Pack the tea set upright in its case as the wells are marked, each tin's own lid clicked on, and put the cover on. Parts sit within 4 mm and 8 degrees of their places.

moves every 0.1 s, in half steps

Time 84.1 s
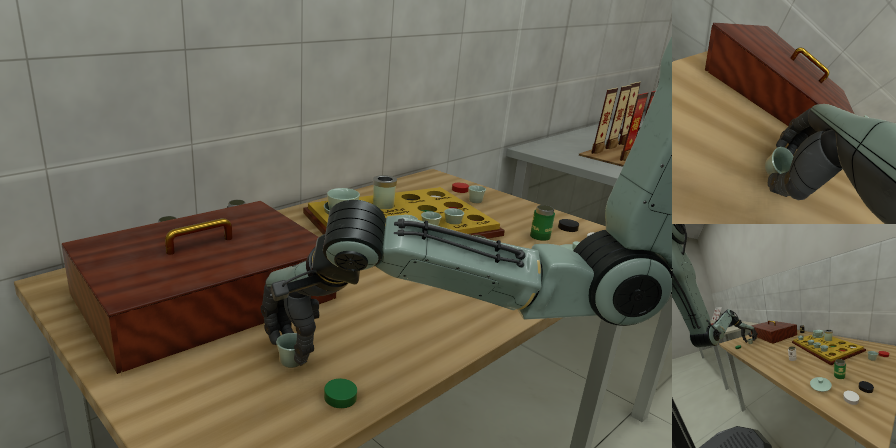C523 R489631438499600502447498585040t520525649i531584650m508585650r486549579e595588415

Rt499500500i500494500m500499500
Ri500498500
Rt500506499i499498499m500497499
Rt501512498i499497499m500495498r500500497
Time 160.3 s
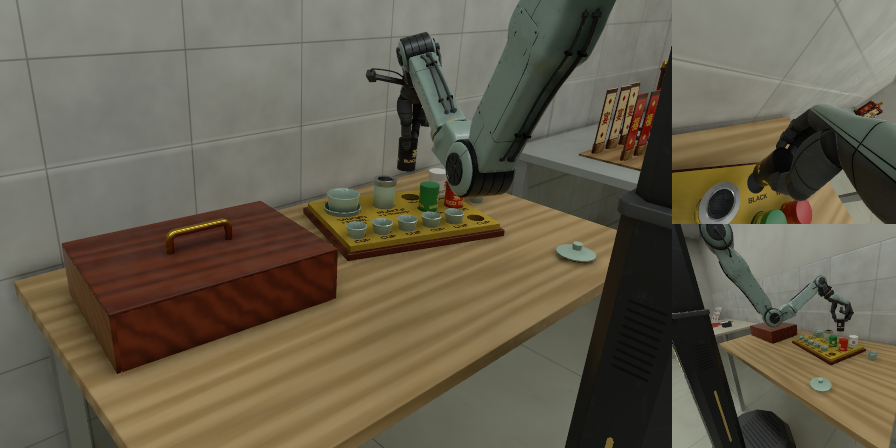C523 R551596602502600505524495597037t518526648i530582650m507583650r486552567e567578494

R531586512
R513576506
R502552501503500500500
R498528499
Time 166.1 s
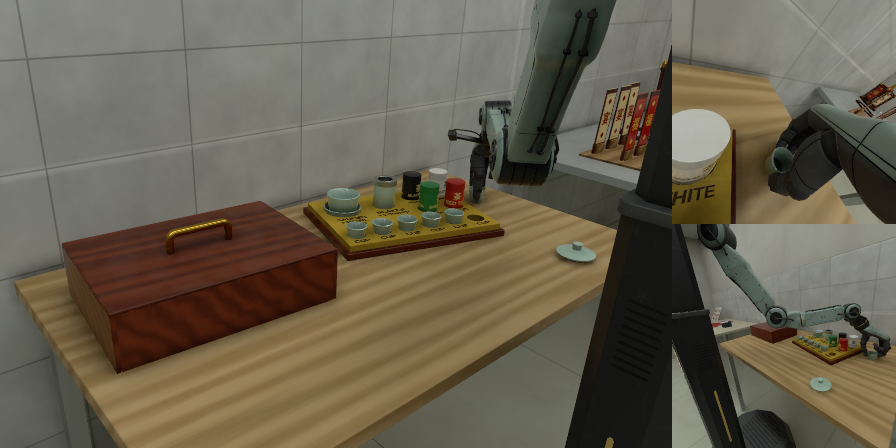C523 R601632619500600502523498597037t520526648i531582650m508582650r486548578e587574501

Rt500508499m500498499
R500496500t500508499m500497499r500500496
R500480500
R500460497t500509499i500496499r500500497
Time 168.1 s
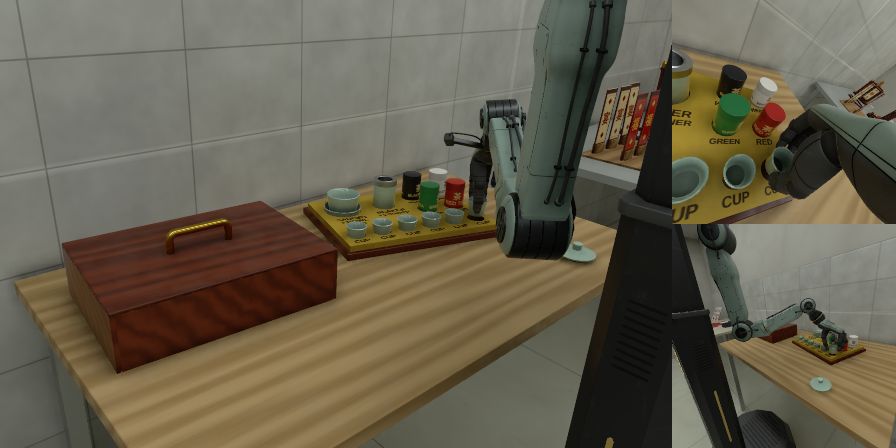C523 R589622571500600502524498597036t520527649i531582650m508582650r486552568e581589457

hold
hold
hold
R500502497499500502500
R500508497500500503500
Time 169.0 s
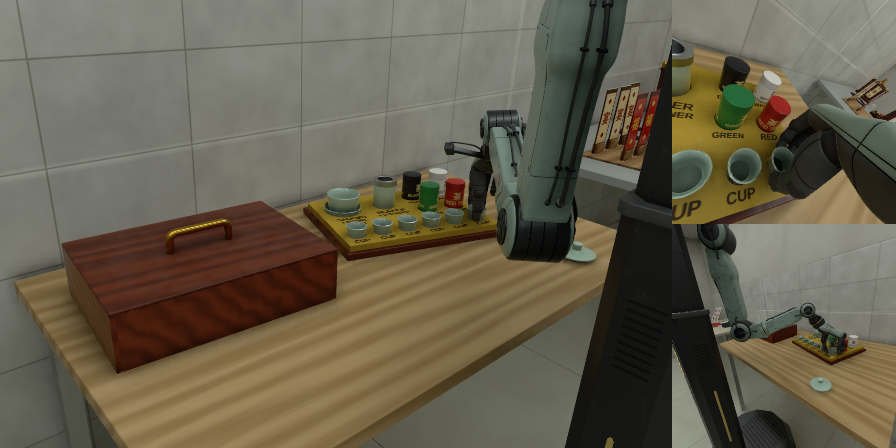C523 R589627571499600502523498597036t520527649i531582650m508582650r486552568e581589455

R500508500
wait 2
Rt500506499i500497499m500497499
Rt499500500i500499500m500499500
Rt500499500i500501500m500501500
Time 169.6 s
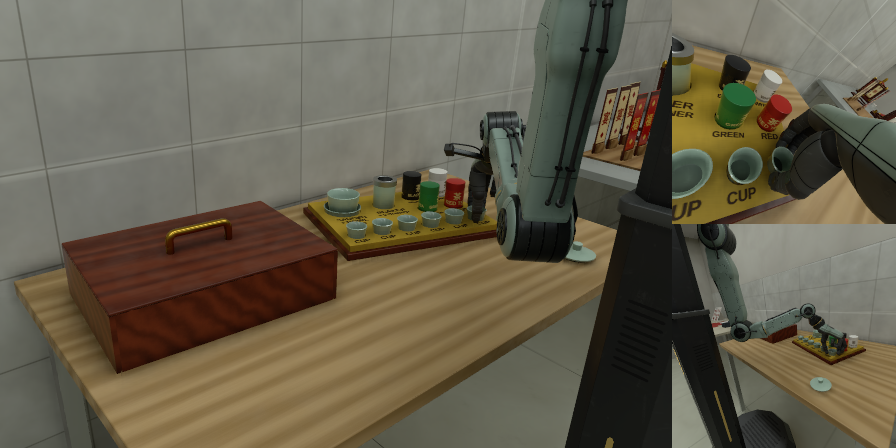C523 R589628571499600502524498597037t520527649i531582650m508582650r486552568e581589455

Rt500499500
Rt500499500i500501500m500501500
Rt500499500i500501500m500501500
Rt500494500i500506500m500506500r500500501
R498500499t500492500i499508500m500509500r500498505
R498490499t500492500i500506500m500507500r500497508
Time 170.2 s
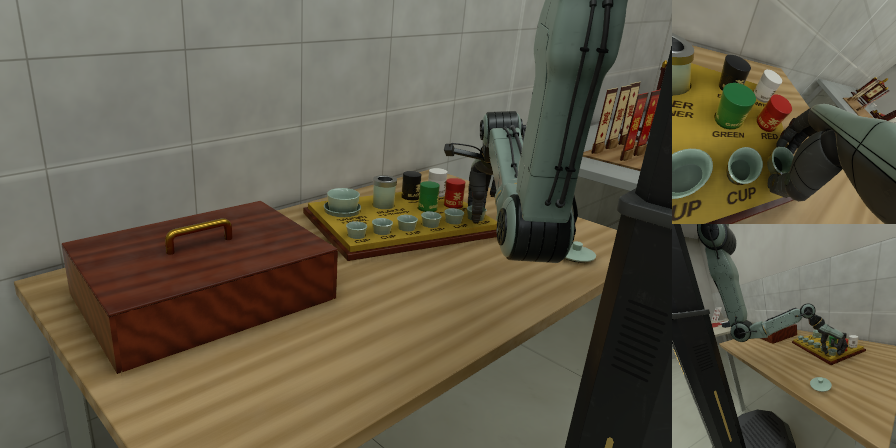C523 R589628571499600502524498597047t519522649i531589650m508588650r486551569e581589455

R500476500t500494500m500503500r500497508
R502470501t500501500r500499506
R500474500t500503500r500500504
R500486500r500500503
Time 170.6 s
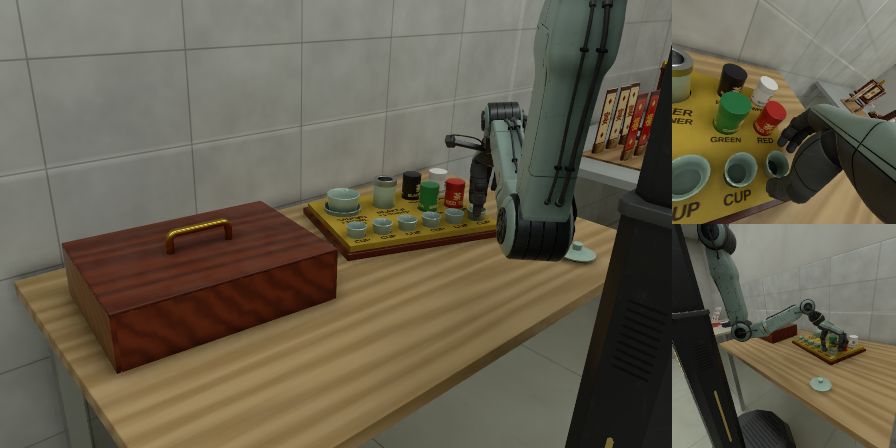C523 R589622571499600503524498597053t519519649i531591650m509592650r486549578e581589456

Rt500502500
hold
hold
R511484493t500503500i500496500m500496500
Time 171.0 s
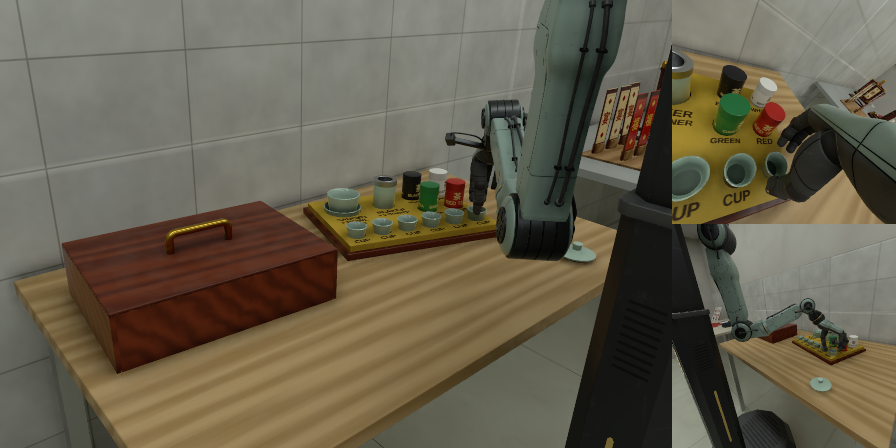C523 R590622571499600502523498597051t520521649i531591650m509591650r486548580e581589456

R526468483500504500500t500507500i500493500m500493500
R550470466500514500500t500510500i500490500m500490500
R570480451500522500500t500509500i500494500m500495500
R577490444500530500500t500503500i499495500m500495500
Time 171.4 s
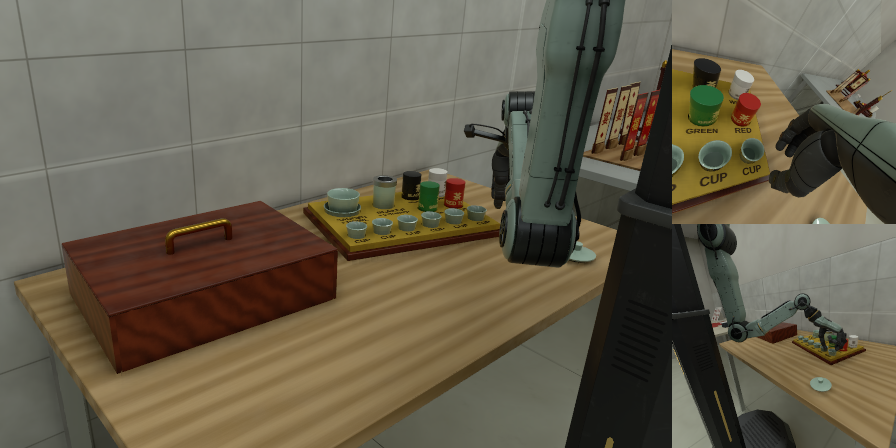C523 R602616562499600503535497594032t520531649i531582650m508582650r486548580e581589452

R580498444500534497500t500503500
R580504444500534497500t500502499i499497499m500497499
R579506445500534497500t499500500i500499500m500499500
R579510445498534496500t500501500
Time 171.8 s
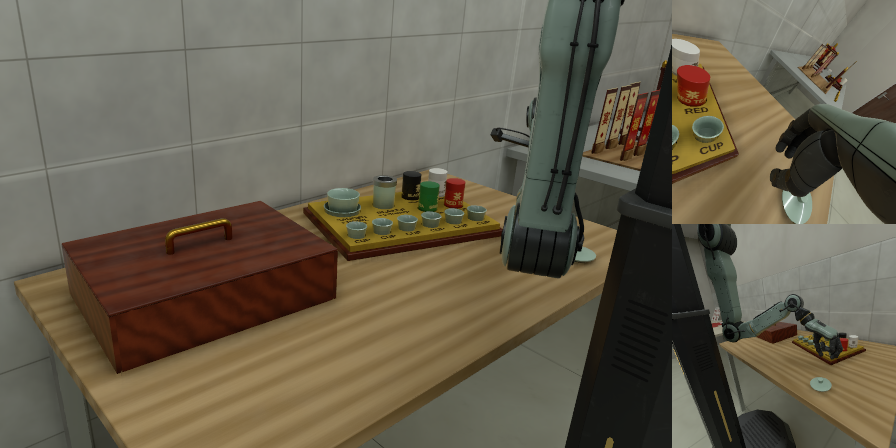C523 R620616550501600503558497581028t519532648i530579650m508580650r486548580e579589444

R580514444498534496500
R579520445500530497500t500501500
R573528450500524497500
R550534466498516499500
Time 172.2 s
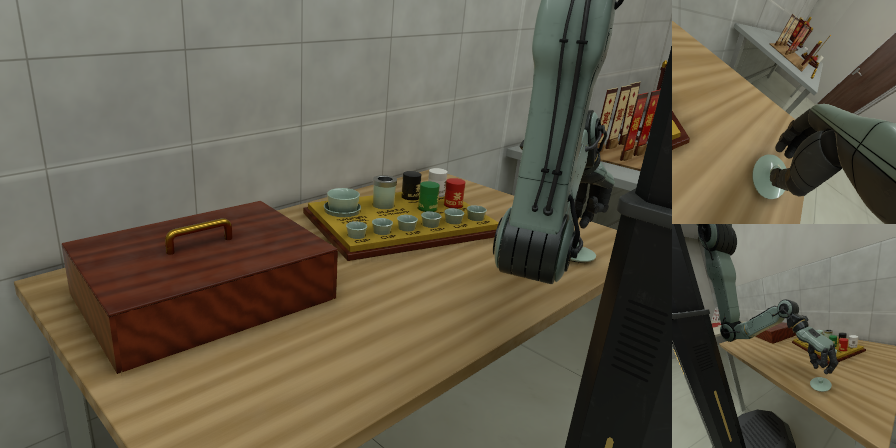C523 R636621539502600503573496568028t520533648i530579650m508580650r486548580e576589440

R528536481
R511524493
R504508498
hold
R500500500
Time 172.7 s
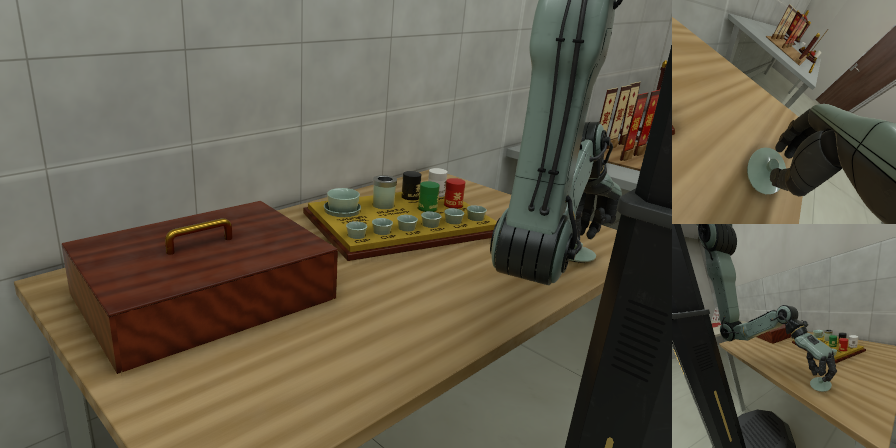C523 R638625537503600502574497567028t520533648i530579650m508580650r486548580e575588439

hold
hold
R499510502501500498500
R499520502
R499524502
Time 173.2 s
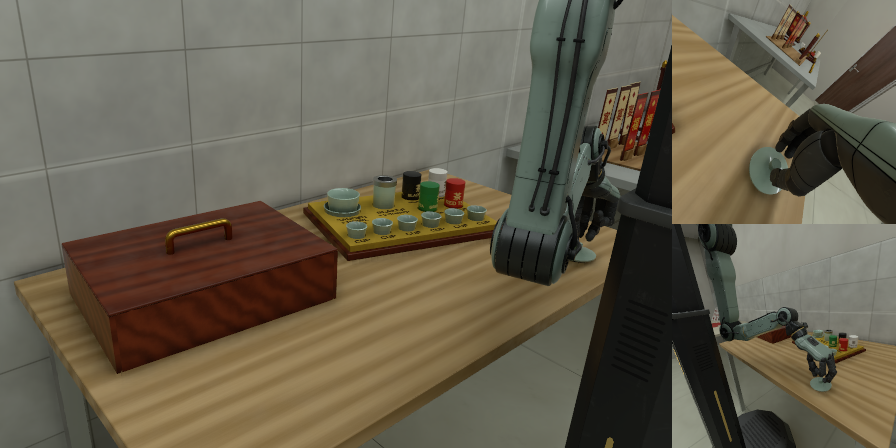C523 R638628537503600503574496567028t520533648i530579650m508580650r486548580e575588439

R500522500
R500516500
R500510500
hold
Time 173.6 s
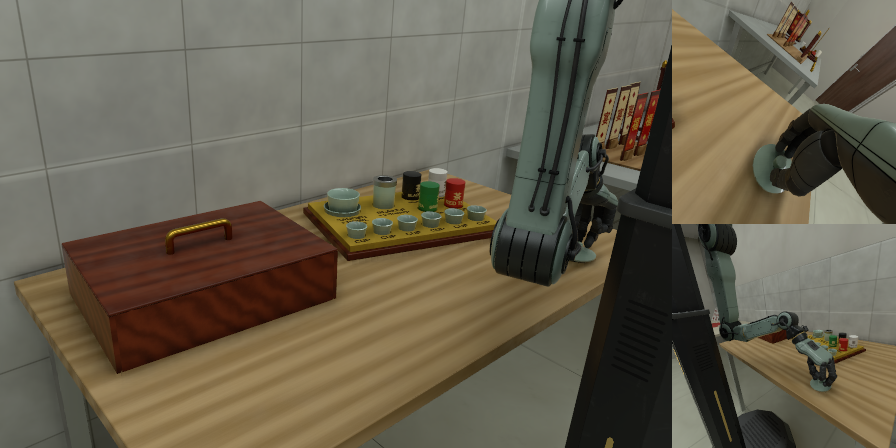C523 R638631537503600503574496567028t520533648i530579650m508580650r486548580e575588438

hold
hold
Rt500503500i500496500m500496500
Rt500504500i500494500m500495500
Rt500504500m500494500
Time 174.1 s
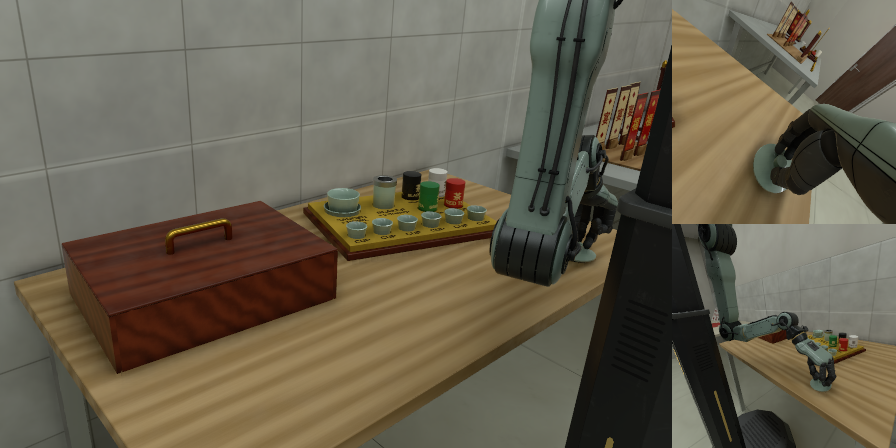C523 R638631537503600503574496567021t520535649i531575650m508576650r486548580e575588438

Rt500504500i500494500m500494500
Rt500504500i500494500m500494500
Rt500504500i500494500m500494500
Rt500499500i500499500m500494500
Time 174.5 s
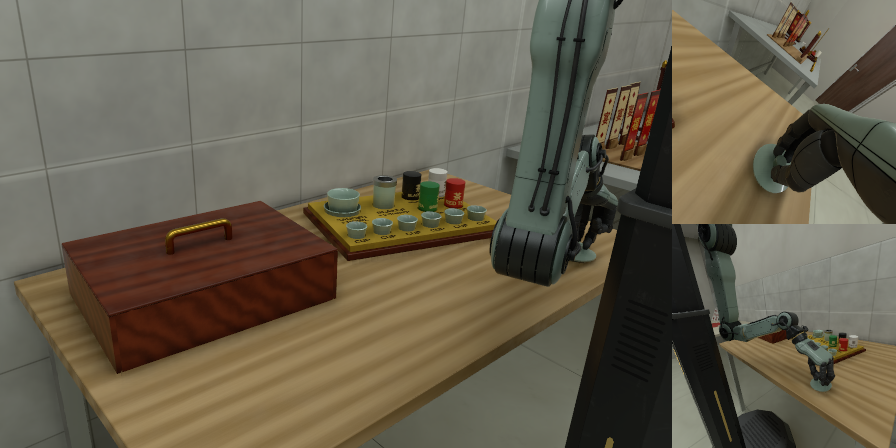C523 R638631537503600503574495567014t520537649i531570651m509571651r486548580e575588438

Rm500493499
Ri500500499m500493499
Rt500508499i500496499m499498499
Rt501514497i499493498m499497498r500500497
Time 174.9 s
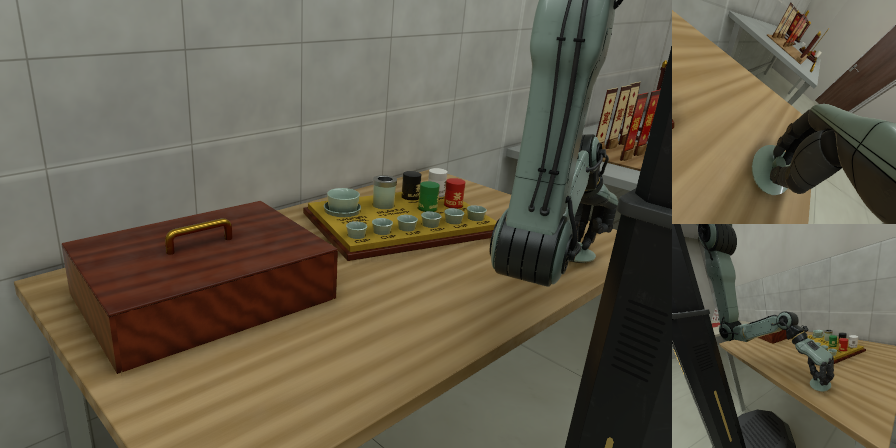C523 R638631537503600503574495567014t520535649i531569650m508568651r486548580e575588438

Rt501518496i499492498m499495497r500500496
R494492501
R489474504r500500497
R469458511t501510497i499494498m500496498r500500497
